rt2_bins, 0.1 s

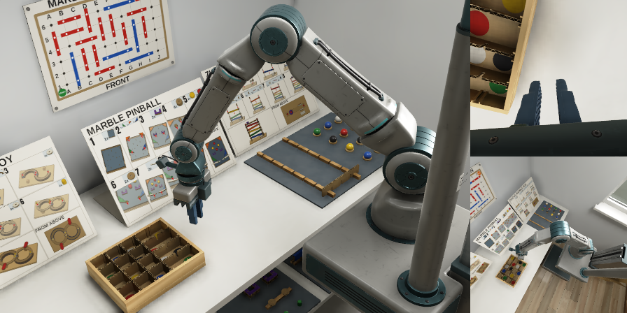R 488 269 853, 1 0 -100, 37 -93 0, 17. Base. Camera -375 842 1741, 63 -53 -57, -67 -74 -6

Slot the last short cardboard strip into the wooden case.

0 123 110 128 128 130 142 215 128 128 128
